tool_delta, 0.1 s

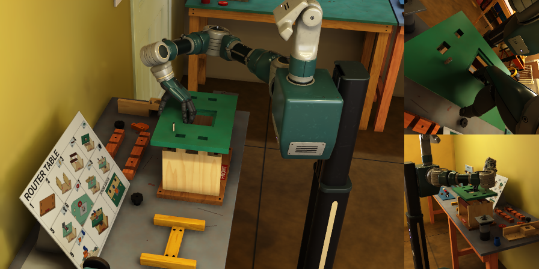R -58 938 1548, -20 97 -14, 97 18 -15, 82, tips 15 -2 124, 22 95 125, 4 95 125, -12 98 122, -27 88 109. Base. Camera 1172, 2 55 84, 100 -3 0

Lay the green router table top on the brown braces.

R517504510499501500485t502548494i498470499m500489499r501491501l500503499 B500500500
